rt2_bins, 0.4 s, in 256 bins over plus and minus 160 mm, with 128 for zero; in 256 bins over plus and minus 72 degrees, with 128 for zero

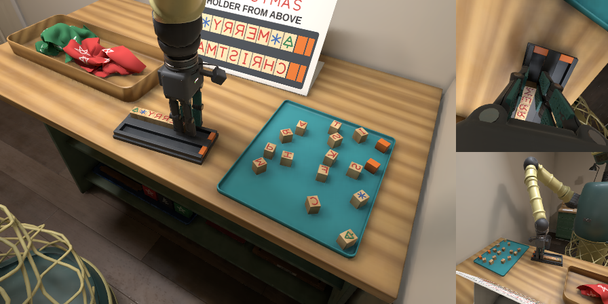R 618 -93 45, 0 0 -100, -81 -59 0, 23. Base. Camera 395 -594 523, 38 57 -73, 84 -54 1

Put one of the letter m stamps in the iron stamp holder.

0 128 128 135 128 128 128 175 128 128 128
